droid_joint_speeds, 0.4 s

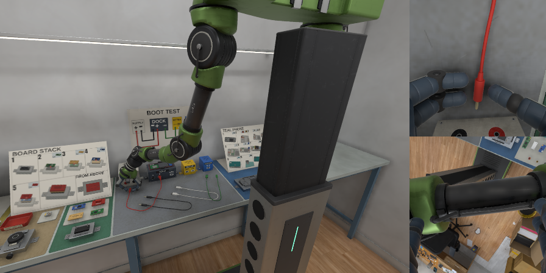R joints 62 55 129 -1 111 1, 170 -382 1563, -20 37 -91, 40 -82 -42, 126, tips 0 -75 146, 12 74 147, -12 74 147. L joints 32 12 61 -40 -50 -110, 462 526 858, 3 3 -100, 14 99 3, 21, tips 0 19 129, 12 -18 130, -12 -19 131. Torso joints 832. Base. Camera -509 480 1525, 87 -36 -35, -37 -93 2

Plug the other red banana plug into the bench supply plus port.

[0.00, 0.00, 0.00, 0.00, 0.00, 0.00, 0.00, 0.000, 0.000, 0.000, 0.000, 0.000, 0.000, 0.000, 0.000, 0.000, 0.02, 0.00, -0.04, 0.02, 0.10, -0.07, 0.83, 0.000, 0.000, 0.000, 0.000, 0.000, 0.000, 0.000, 0.000, 0.000, 0.000, 0.000, 0.000, 0.000]
